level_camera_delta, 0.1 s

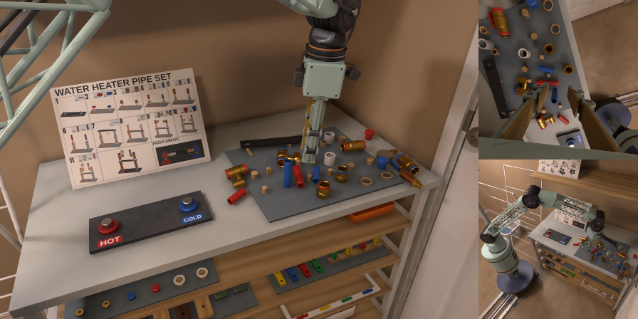R 160 482 767, -8 100 -1, -11 -2 -99, 53. Base. Camera 623, -2 55 83, 100 4 0

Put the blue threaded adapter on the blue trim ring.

R551518516501502494500 B500500500
